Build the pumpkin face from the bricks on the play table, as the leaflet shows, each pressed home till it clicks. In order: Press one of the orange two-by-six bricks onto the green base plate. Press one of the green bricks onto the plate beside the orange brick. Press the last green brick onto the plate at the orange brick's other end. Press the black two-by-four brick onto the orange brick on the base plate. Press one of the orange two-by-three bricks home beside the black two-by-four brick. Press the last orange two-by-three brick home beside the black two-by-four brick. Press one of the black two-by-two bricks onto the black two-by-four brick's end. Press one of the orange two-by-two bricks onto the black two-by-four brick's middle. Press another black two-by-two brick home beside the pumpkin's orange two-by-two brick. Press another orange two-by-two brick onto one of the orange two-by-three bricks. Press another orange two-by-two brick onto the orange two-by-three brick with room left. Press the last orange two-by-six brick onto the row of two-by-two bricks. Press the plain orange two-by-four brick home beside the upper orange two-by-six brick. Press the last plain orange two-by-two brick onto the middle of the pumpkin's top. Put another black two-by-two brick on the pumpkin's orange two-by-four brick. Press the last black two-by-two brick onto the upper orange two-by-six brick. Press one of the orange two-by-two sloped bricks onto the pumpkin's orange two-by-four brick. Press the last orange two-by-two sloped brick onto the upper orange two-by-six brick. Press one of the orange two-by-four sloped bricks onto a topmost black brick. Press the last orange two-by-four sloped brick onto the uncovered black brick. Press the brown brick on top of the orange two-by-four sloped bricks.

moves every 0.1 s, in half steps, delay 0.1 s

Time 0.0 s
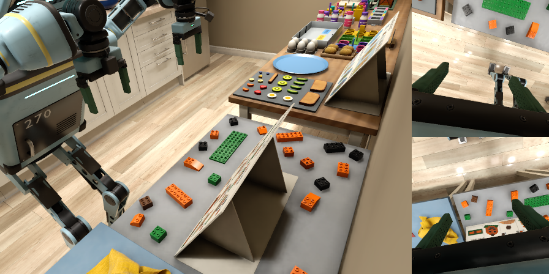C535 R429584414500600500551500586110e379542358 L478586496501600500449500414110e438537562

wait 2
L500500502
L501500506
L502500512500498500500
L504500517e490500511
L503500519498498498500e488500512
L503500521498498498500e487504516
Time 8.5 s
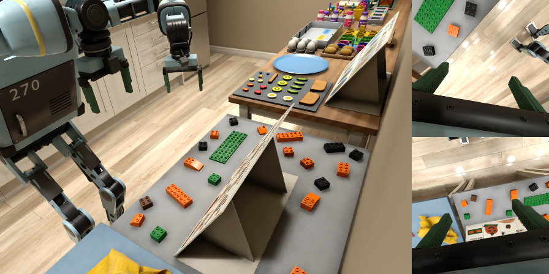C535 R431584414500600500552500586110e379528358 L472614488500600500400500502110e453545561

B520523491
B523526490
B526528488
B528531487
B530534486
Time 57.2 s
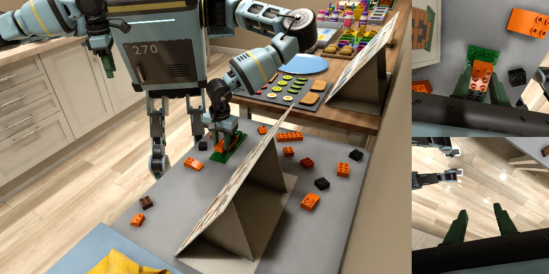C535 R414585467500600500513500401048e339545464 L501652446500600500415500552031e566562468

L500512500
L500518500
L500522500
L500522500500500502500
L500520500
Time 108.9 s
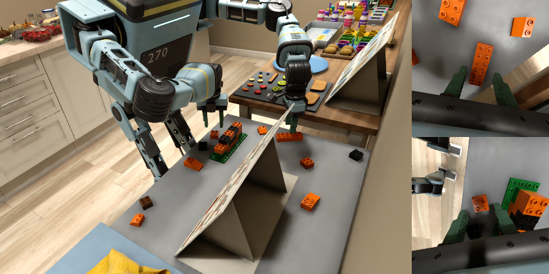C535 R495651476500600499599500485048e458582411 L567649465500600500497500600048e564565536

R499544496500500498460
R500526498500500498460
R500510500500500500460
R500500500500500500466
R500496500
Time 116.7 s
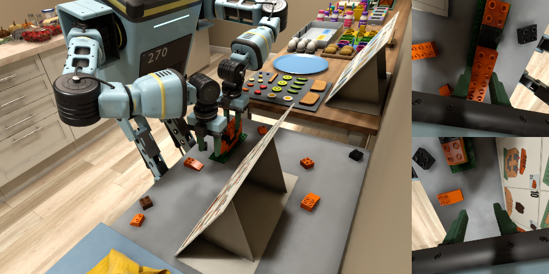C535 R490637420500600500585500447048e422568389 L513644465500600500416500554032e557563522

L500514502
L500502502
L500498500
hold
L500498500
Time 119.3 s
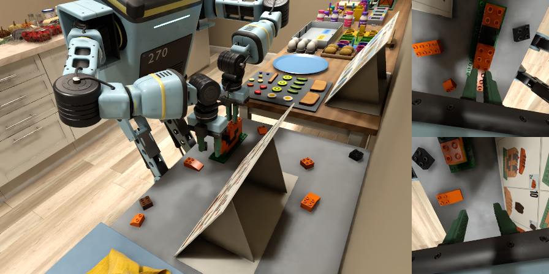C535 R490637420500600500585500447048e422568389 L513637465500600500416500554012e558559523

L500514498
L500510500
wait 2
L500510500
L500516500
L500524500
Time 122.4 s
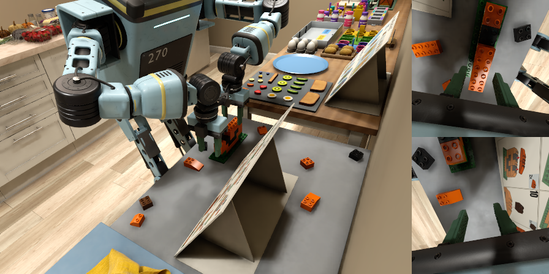C535 R490637420500600500585500447048e422568389 L513638465500600500416500554048e558560523

L500472502
R507496507500504500500 L493452519e508464511
R517490519500512500500 L482438550
R537478538500526500500 L475438573
R556466557500546500500 L472452579
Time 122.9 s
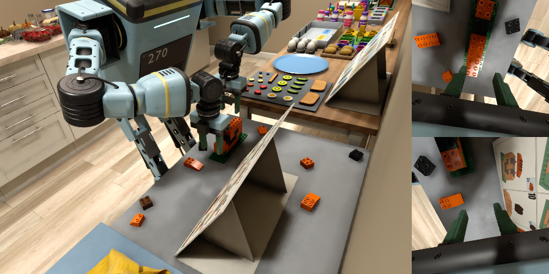C535 R493636423500600500581500441048e424568389 L511627472500600500416500554048e560553526

R572468572500564500500 L476468567
R581480579500578500500e599502541 L483478548
R584508576502586500500e597512551 L490488527
R583540565500586498500 L496496512
R585562551500580500500 L500502502
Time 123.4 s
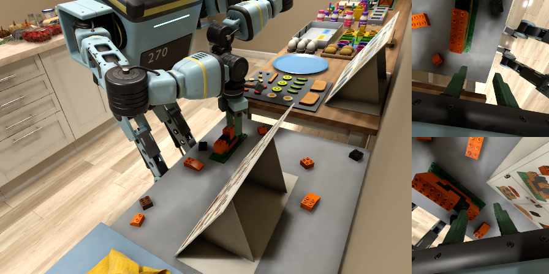C535 R513632442499600500528500404048e447569399 L506620485500600500416500554048e563548533

R593564539500570500500
R594554522500550498500
R588542507500524498500
R569532498
R541528496
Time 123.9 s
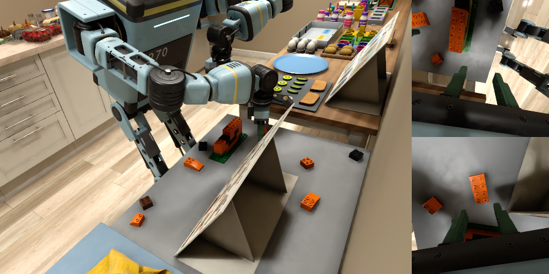C535 R538647449499600500483500401048e469578420 L506620485500600500416500554048e563548533

R519522497498500498500
hold
R500502498
hold
hold
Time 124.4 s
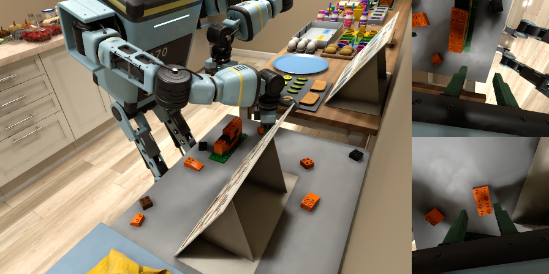C535 R540650449500600500483500401048e470580423 L506620485500600500416500554048e563548533

hold
R501526496500502500500 L521494507
R499552494500504500500 L546486517
R499558496 L577476528
R501546496500500500460 L599468537e526476605
R499528496500500500460 L613466542
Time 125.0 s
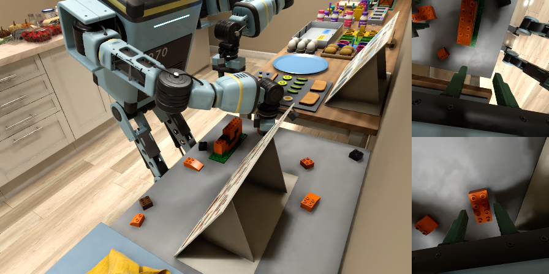C535 R540659448500600500481500402048e470585425 L518616489500600500416500554048e568545549

R498510498500500500460 L619464542
R500500498500500498469 L621464543
R500500500 L619464542
L609466539500500498500e492490576
R500496502 L594472533
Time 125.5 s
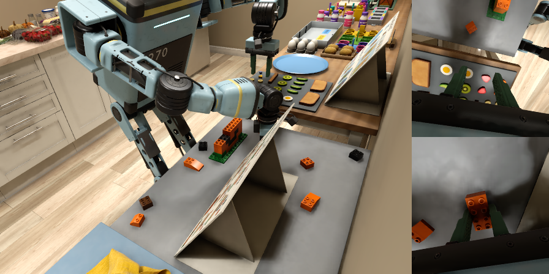C535 R540661447500600500482500402031e469585425 L549606501499600500416500554048e569543577

R497478504500498502500 L569480523
R494456513500488502500 L544488517
R484436538500460500500 L521492507
R472428564500430500500
R466432574500410500500
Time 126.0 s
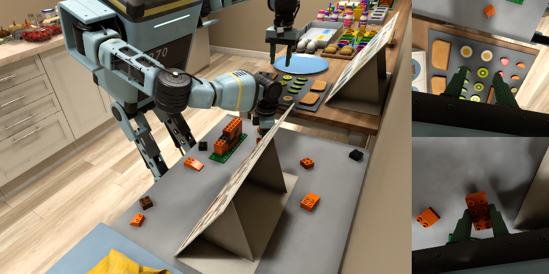C535 R538651453500600500502500400031e469579421 L563602506500600500416500554048e568543583

R467440570500402502500
R469444570500400502500
R469444570500404500500
R469444570500412500500
R472446566500424500500
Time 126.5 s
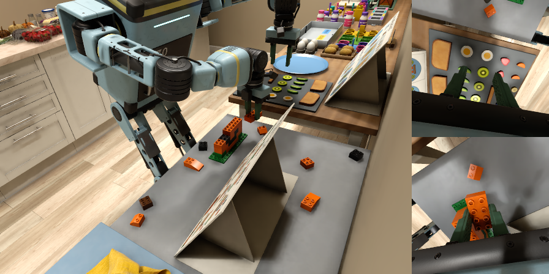C535 R529635472501600500579499438031e472570422 L563602506500600500416500554048e568543583

R478458551500446502500
R485472534500468502500
R491488517
hold
R500500500500500500500
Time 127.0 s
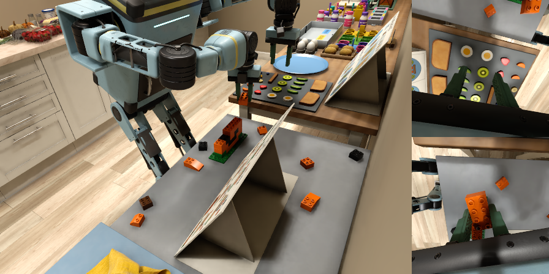C535 R525627482500600500595500469031e475566424 L563602506500600500416500554048e568543583

hold
B500499499
B501495489
B502488473
B503480455
B504474443
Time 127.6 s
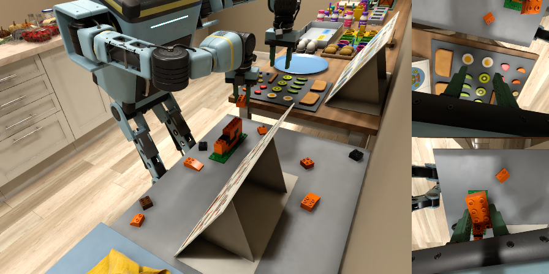C535 R519627472500600499593500463031e465566418 L559602493500600500420500560048e569543569

B504472439
B503474442
B502479453
B502487470
hold
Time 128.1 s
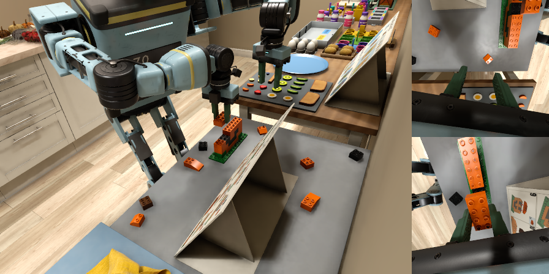C535 R501627447500600500585500447031e440566405 L543602461500600500432500573048e568543537

hold
hold
hold
hold
hold
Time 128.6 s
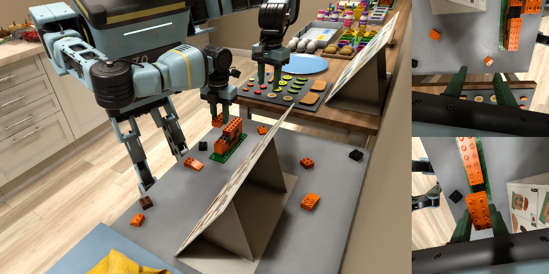C535 R500627447500600500584500446031e437566404 L543602461500600500432500574048e568543533

hold
hold
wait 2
R500498500 L500498500
hold
R500498500e503506496 L500498500e502508500
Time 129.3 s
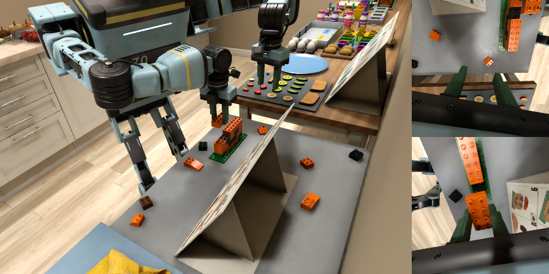C535 R500626447500600500584500446031e437566404 L543602461500600500432500574048e568543533

Re503514492 L500498500e504516501
Re505520491 Le504522501
Re505518491 Le504522501
Re505522491 L500498500e504526499
Re507522493 Le502528498
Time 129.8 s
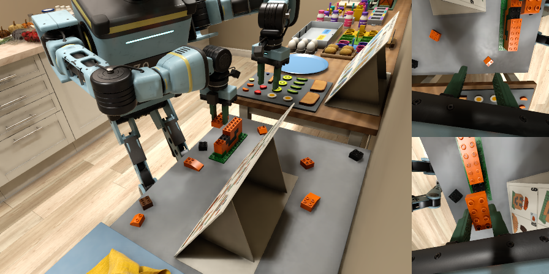C535 R500627447500600500584500446031e438570403 L543602461500600500432500574048e569547533

Re507524493 Le502530498
Re507524493 Le503530496
Re507524495 L500500500e503530496
Re507520495 Le501526496
Re507520497 Le501524496
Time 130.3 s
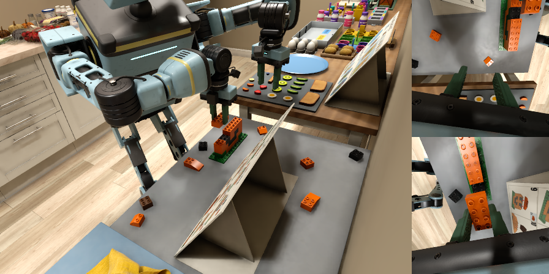C535 R500626447500600500584500446031e440577401 L543602461500600500432500574048e569555533

R498502500e505520497 Le501524496
Re504516499 L500500498e501520496
Re504514499 Le501516496
L500502500
R502502502e502506500 Le500506500
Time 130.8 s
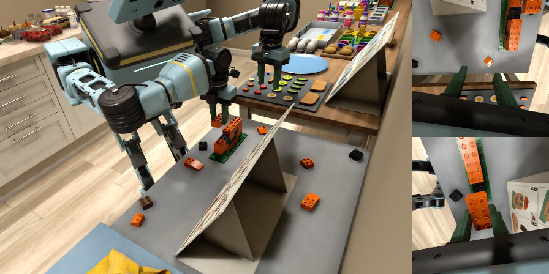C535 R500627447500600500584500446031e441582400 L543602460500600500432500574048e570561532

hold
R500502500
hold
hold
hold
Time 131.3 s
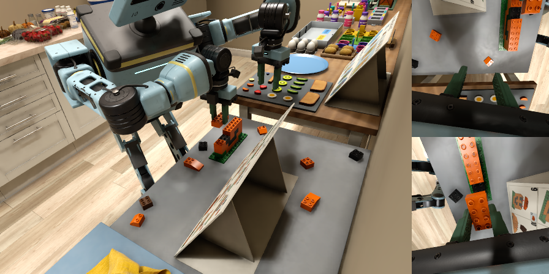C535 R500626447500600500584500446031e441582400 L543602461500600500432500574048e570561532

R502526502 L512518488500492500500
R503550505 L525538471500480500500
R505556505500498500500 L542562452500460500500
R504546503 L556580436500440500500
R502528502 L564592429500422500500e500530449
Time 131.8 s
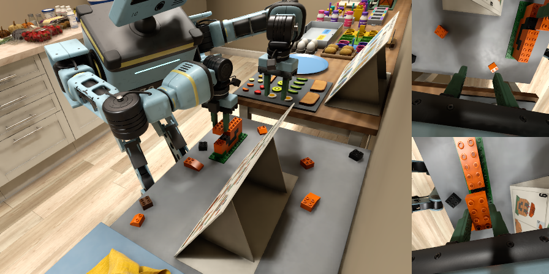C535 R501637448500600500585500447031e441587400 L551614451500600500415500552048e570566525

L564596427500412498500e496528445
L564596427500410498500e493532438
L564594427498412500500e488534431
L561590432498426500500
L551580443498444498500
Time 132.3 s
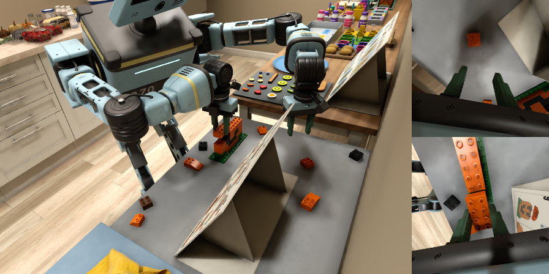C535 R501638448500600500585500447031e441588400 L567637434499600500401499483048e569572512

L532562462500466498500
L517542478498484498500
L507522491498494500500
R500500500
hold
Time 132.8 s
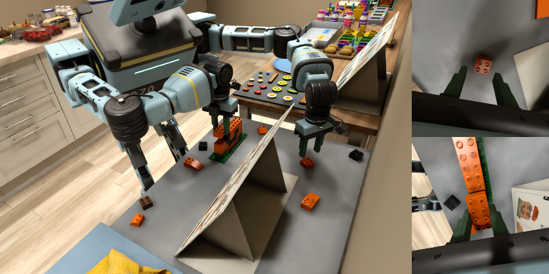C535 R501638448500600500585500447031e441588400 L573649427500600500408500462048e566580502

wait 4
L502500502
hold
L500500500
hold
hold
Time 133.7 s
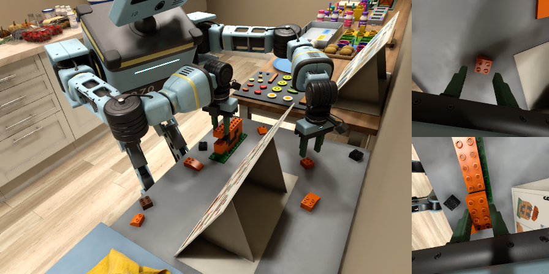C535 R501638448500600500585500447031e441588400 L573649427500600500407500462048e566580502

R498504498500502500500
R499510494
R499516496
R498520498
R500520502
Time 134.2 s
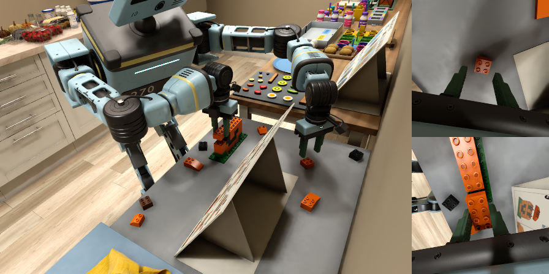C535 R501640447500600500584500446031e441589400 L573649427500600500407500462048e566580502

R502516502
R502510502
R502506500
R500506500
R500508500
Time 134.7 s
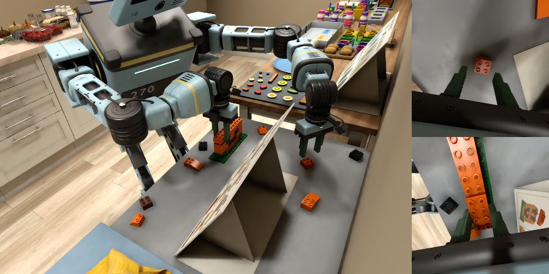C535 R501644447500600500584500446031e441591400 L573649427500600500407500462048e566580502

R500512500
R500520500
R500524500
R500530500
hold
